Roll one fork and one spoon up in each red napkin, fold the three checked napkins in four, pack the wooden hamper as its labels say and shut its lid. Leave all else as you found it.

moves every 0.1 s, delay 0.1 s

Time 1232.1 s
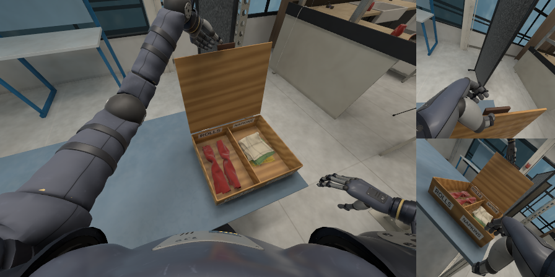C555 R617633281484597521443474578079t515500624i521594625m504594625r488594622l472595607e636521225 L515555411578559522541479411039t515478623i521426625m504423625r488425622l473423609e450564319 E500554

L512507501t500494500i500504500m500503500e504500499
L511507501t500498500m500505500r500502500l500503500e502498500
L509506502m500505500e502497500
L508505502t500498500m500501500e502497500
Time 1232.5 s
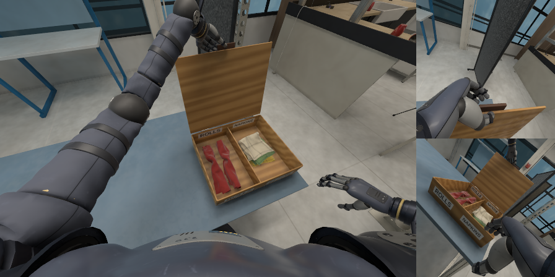C555 R617633281484597521443474578079t515500625i521594625m504594625r488594622l472595607e636521225 L520559412578559522541479411032t515475624i521430625m504427625r488428622l473426609e453564319 E500554

Lt501492499i500503500m500500499e500498500
Lt500501500i500500501m500501500
Li500499500
Lt499500501i500503500m500503501r500505500l500504500
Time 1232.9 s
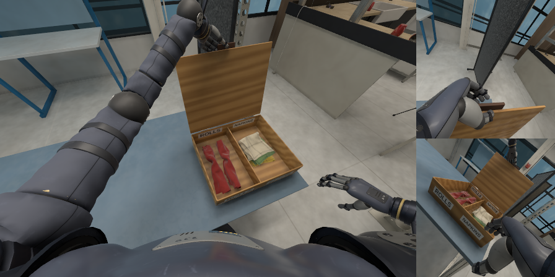C555 R617633281484597521443474578079t515500624i521594625m504594625r488594622l472595607e636520225 L521559412578559522541479411028t515473624i521431626m504429625r488429622l473427609e453563319 E500554

Lm500505500l500505500
Lt500499500i500501500m500501500
Lt501493498i500504499m500503499
Lt500496500i500504500m500505500r500505500l500504500
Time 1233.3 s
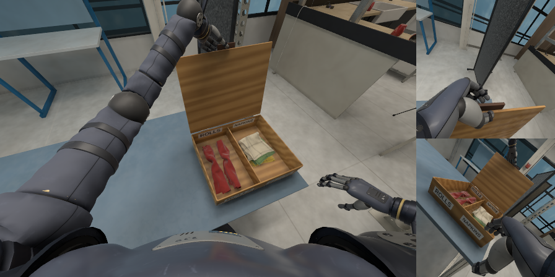C555 R617633281484597521443474578079t515500624i521594625m504594625r488594622l472595607e636520225 L521559412578559522541479411025t515472624i521433625m504432625r488433622l473432609e453563319 E500554

Li500504500r500505500l500505500
Lt500498500i500503500m500505500
Lm500501500
Lt501492498i500504499m500502499
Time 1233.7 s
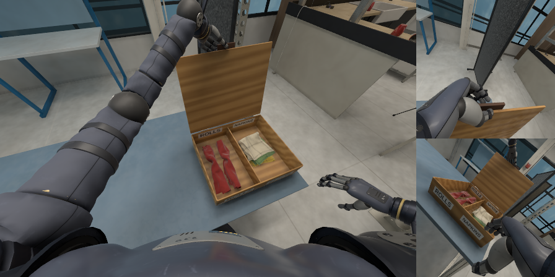C555 R617633281484597521443474578079t515500624i521594625m504594625r488594622l472595607e636520225 L521559412578559522541479411015t515468624i521438625m504438625r488438622l473436609e453563319 E500554

Lt500499500i500501500m500501500
Lt500494498i500503499m500503499
Lt501489496i500505498m500504499r500505500l500505500
L500500500t501490497i500505499r500506500
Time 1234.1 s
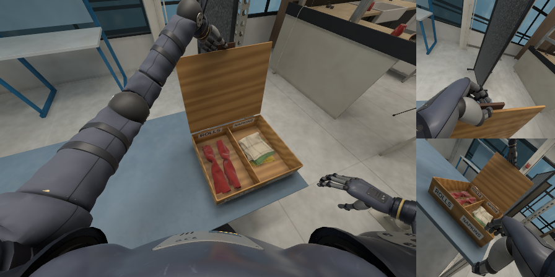C555 R617633281484597521443474578079t515500624i521594625m504594625r488594622l472595607e636520225 L521559412578559522541479411007t516463623i521442624m504440625r488439622l473437609e453563319 E500554

Lt501489496i499504499
Li499505498m500502499r500503499
Lt501489496i500506498m500503499r500504498l500501500
Ll500501500
Lt501488496
Lr501503499l500501500
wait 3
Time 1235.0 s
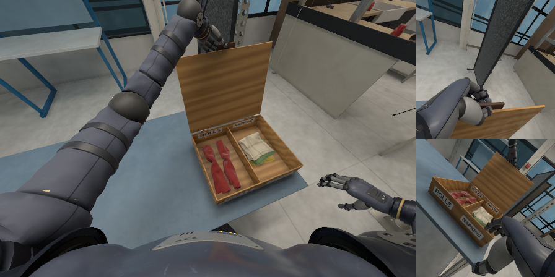C555 R617633282484597521443474578079t515500624i521594625m504594625r488594622l472595607e636520225 L521559412578559522541479411004t515462623i521443624m504443624r487443622l473443609e453563319 E500554

Lr500503499
L499500501
Li499506498
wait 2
L501499495502500500500
L504497489503500501500
L506496483504501501500m500503499l500501500
L507495480505501502500
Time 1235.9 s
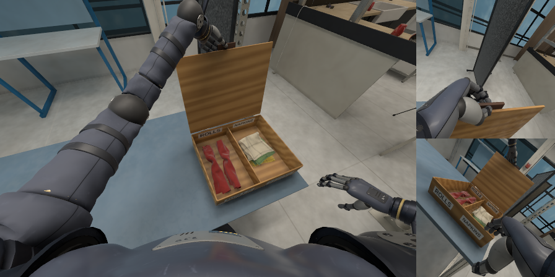C555 R617633281484597520443474578079t515500624i521594625m504594625r488594622l472595607e636520225 L522559410577559523541482411004t515461623i521443624m504442624r487443622l473443609e452565319 E500554

L509495478505501502500t501488496
L509496477505502502500i500507498
L510497475506502502500
L510497474506502502500
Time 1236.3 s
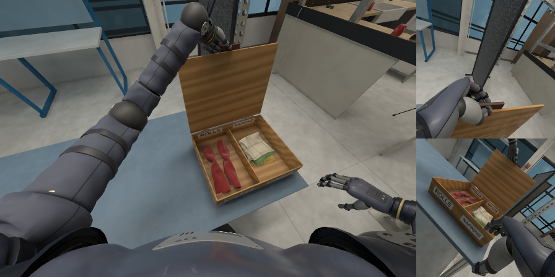C555 R617633281484597521443474578079t515500624i521594625m504594625r488594622l472595607e636520225 L525557403576559527540489409004t515461623i521443624m504442624r487443622l472444609e449570318 E500554

L511498473506502503500
L512499472507502503500
L512500471507502503500e495511496
L513501471507502503500e495508497
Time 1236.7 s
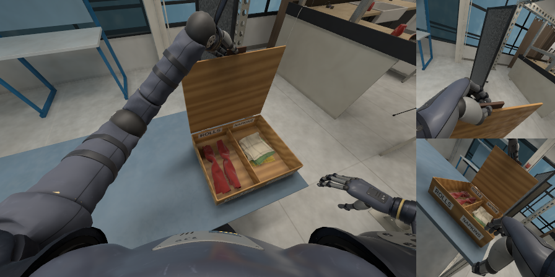C555 R617633281484597521443474578079t515500624i521594625m504594625r488594622l472595607e636520225 L530555390575559531538501407004t516461623i521443625m504443624r487443622l473444609e448575316 E500554

R500500500 L513503471507503503500
L513504470507503503500
L513505470507502503500
L513506471506502503500
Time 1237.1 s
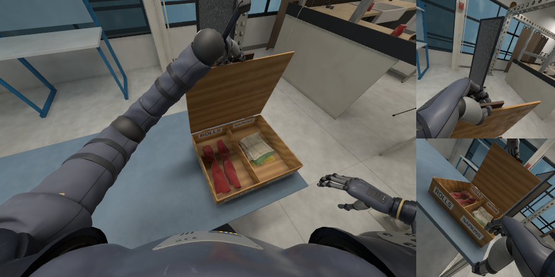C555 R617633281484597521443474578079t515500624i521594625m504594625r488594622l472595607e636521225 L534556377573558535534513407004t516461623i521443625m504443624r487443622l473444609e446580315 E500554

L513508472506502504500
L513509474507502504500t501486495i499507497m500503499e501507497
L512509475507502503500e501506497
L511510476506502503500
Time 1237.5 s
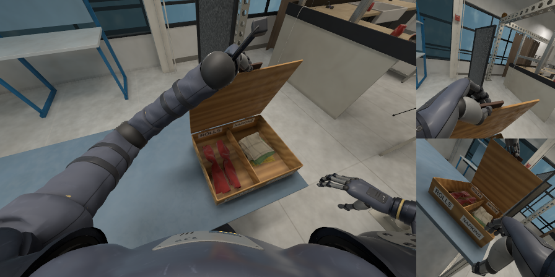C555 R617633282484597521443474578079t515500624i521594625m504594625r488594622l472595607e636521225 L539558365571558540531525408004t516462623i521444625m504443624r487443622l473444609e447584314 E500554

L511510478505502503500
L511511480505502503500
L510511482505502503500
L509510484504501503500
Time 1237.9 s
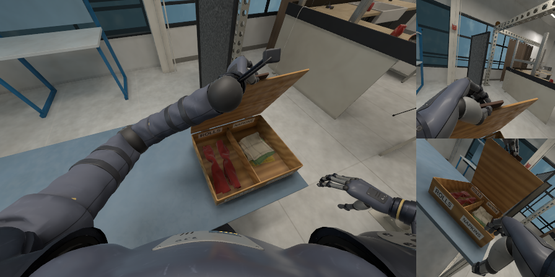C555 R617633282485597521443474578079t515500624i521594625m504594625r488594622l472595607e636521225 L543562354570557543527535410004t515462623i521444624m504443624r487443622l473444609e448587312 E500554

L508510487503501503500e503503499
L507509489503501502500e501501499
L505506495e501501499
hold
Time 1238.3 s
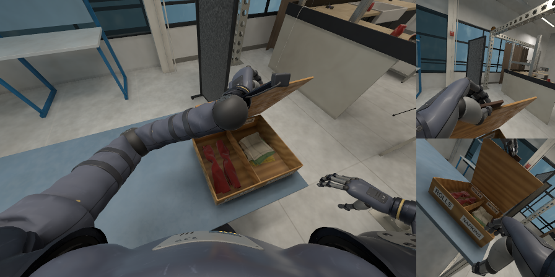C555 R617633282485597521443474578079t515500624i521594625m504594625r488594622l472595607e636520225 L545564348569557545525540412004t515462623i521444624m504443624r487443622l473444609e449589311 E500554

hold
hold
L505506496502501502500
L507510488504501503500
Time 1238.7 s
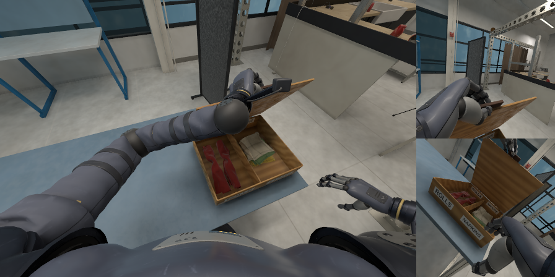C555 R617633282485597521443474578079t515500624i521594625m504594625r488594622l472595607e636521225 L546566346569556546524542412004t515462623i521444624m504443624r487443622l473444609e449589311 E500554

L509513484504501503500
L510515484505501503500
L510516483505501503500e505506497
L510517483505501504500e505505497
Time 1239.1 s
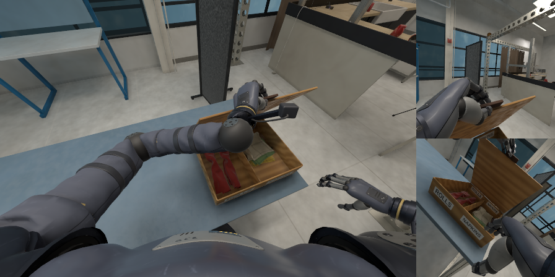C555 R617633282485597521443474578079t515500624i521594625m504594625r488594622l472595607e636521225 L549570338567555549521549416004t515462623i521444624m504443624r487443622l473444609e450592309 E500554

L510518484506501504500e505506496
L510519484506501504500e505507496
L510519484505501504500e506507496
L510519485505501504500e506507495
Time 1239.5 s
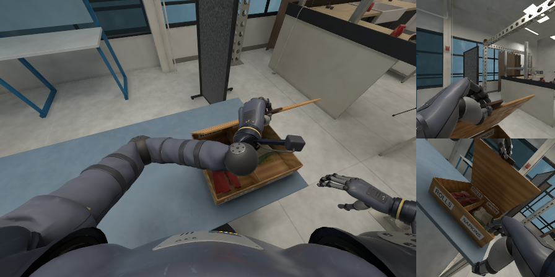C555 R617633282485597521443474578079t515500624i521594625m504594625r488594622l472595607e636520225 L552577330566554553517558420004t515462623i521444624m504443624r487444622l473444609e453594308 E500554

L509520486505501504500e505506495
L508520487505501504500
L508519489505501504500
L507517491504501503500r500501500e504511492
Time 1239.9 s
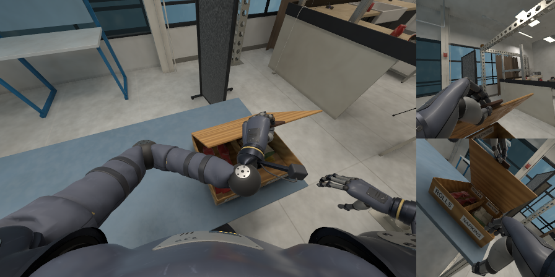C555 R617633282485597521443474578079t515500624i521594625m504594625r488594622l472595607e636521225 L555584322564553556512565425004t515462623i521444624m504443624r487444622l473444609e455597306 E500554

L505511496503500502500e503510493
L503505502501500501500
hold
hold
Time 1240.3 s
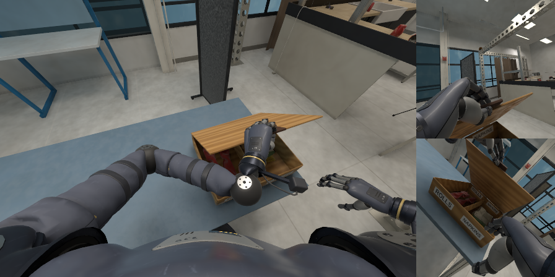C555 R617633282485597521443474578079t515500624i521594625m504594625r488594622l472595607e636521225 L556588319563552557510568427004t515462623i521444624m504443624r487443622l473444609e456600303 E500554

hold
L502505502501500501500e500504497
L503509499502500502500e501509492
L504512497502500502500e501515487
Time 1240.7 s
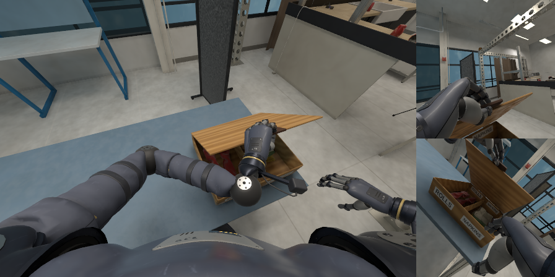C555 R617633282485597521443474578079t515500624i521594625m504594625r488594622l472595607e636521225 L557588318563552557510568428004t515462623i521444624m504443624r487443622l473444609e456601303 E500554

L505513496503500502500e501518484
L505515495504500503500e501519482
L505516494504500503500e501519480
L505518493504500503500e500519479
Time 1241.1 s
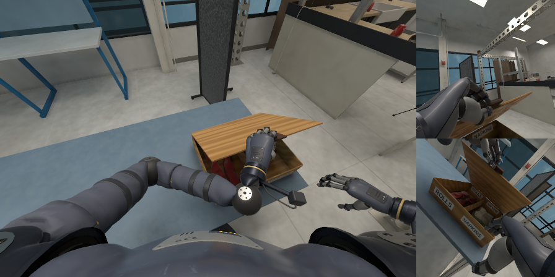C555 R617633282485597521443474578079t515500624i521594625m504594625r488594622l472595607e636521225 L558594315562551560507572431004t515462623i521444624m504443624r487443622l473444609e456608296 E500554

L505519493504501503500e499518479
L505521493505501504500e499518478
L506522493505500504500e499517477
L506523493505500504500t501484494e499515477
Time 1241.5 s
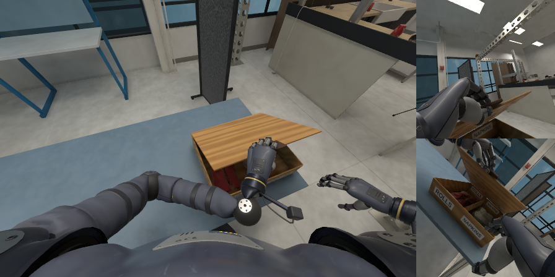C555 R617633282485597521443474578079t515500624i521594625m504594625r488594622l472595607e636520225 L560601310560550562503577436004t515463624i521444624m504443624r487443622l473444609e456616287 E500554

L505524493506501504500e498514477
L505525493506501504500e497513478
L505525493505500504500
L504525494505500505500
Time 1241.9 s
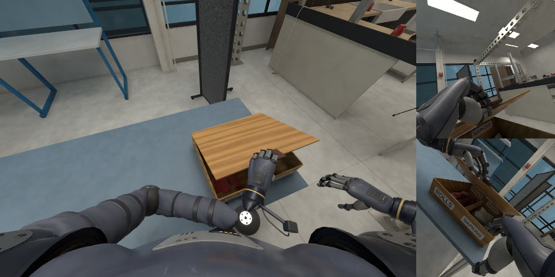C555 R617633282484597521443474578079t515500625i521594625m504594625r488594622l472595607e636521225 L562611305559547566498582442004t515463624i521444624m504443624r487443622l473444609e455622277 E500554

L504526495506500505500
L503526496506500504500e500505490
L503525496505500504500e499507485
L503525497505500504500e500506486
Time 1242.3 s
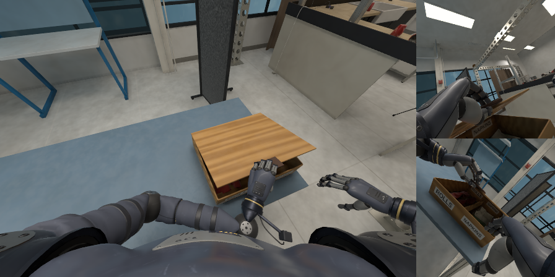C555 R617633281484597521443474578079t515500624i521594625m504594625r488594622l472595607e636521225 L563621301556545569493586450004t515463624i521444624m504443624r487444622l473444609e455625272 E500554

L502524498505500504500e500505487
L502523499505500504500e500506485
L502523499505500504500t500484494i500505499m500502500e500506483
L501522500504500504500e501505483
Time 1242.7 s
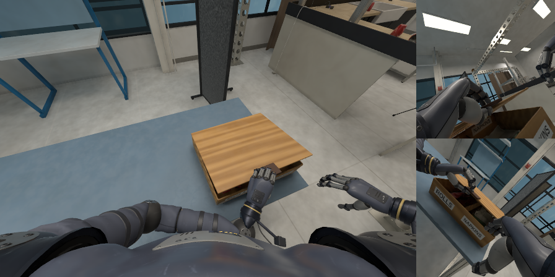C555 R617633281484597521443474578079t515500624i521594625m504594625r488594622l472595607e636521225 L564629299555543572489589455004t516463624i521444624m504443624r487444622l473444609e455627266 E500554

L501520501504500503500e501505484
L501518501503500503500e502504484
L501516502503500503500e502504485
L500514503503500503500e502502489
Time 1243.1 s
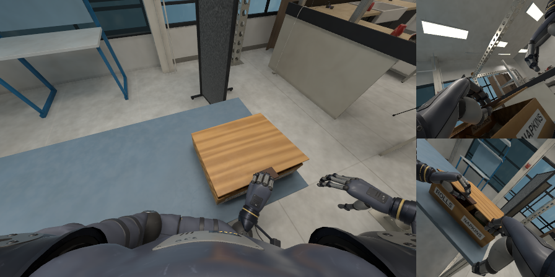C555 R617633281484597521443474578079t515500624i521594625m504594625r488594622l472595607e636521225 L565638297553541575485591461005t515463624i521444625m504443625r487444622l473444609e455630258 E500554

L500512503e502501493
L500507503501499501500e502500496
hold
L499501504500500501500
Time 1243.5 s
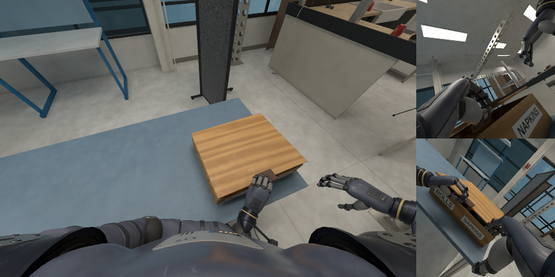C555 R617633281484597521443474578079t515500624i521594625m504594625r488594622l472595607e636521225 L565642297552539576483592464005t515463624i521444625m504443625r487444622l473444609e456630254 E500554

hold
hold
L500504504501499501500
L500507504502499501500
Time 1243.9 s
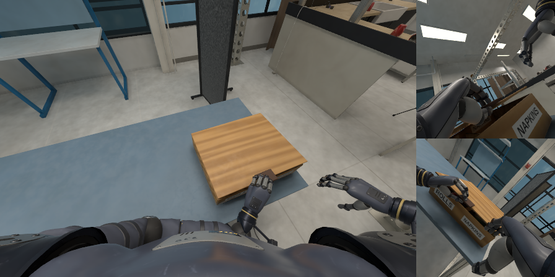C555 R617633281484597521443474578079t515500624i521594625m504594625r488594622l472595607e636521225 L565642297552539576483592464005t516463624i521444625m504443625r487444622l473444609e456630254 E500554

L500509503502500501500t500483493
L500509503502500501500
L500508504502500501500
L500507504502500502500
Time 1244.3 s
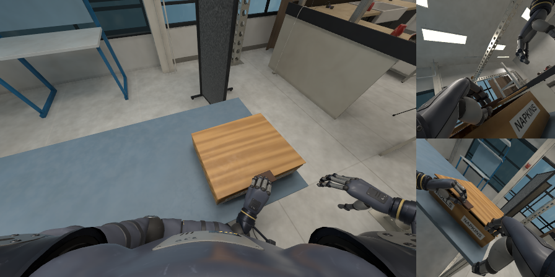C555 R617633281484597521443474578079t515500624i521594625m504594625r488594622l472595607e636521225 L565646297552537577482593467005t515463624i521444625m504443625r487444622l473444609e457630255 E500554

L500506504
L500506504501499501500
L499505504
L499504504501499501500
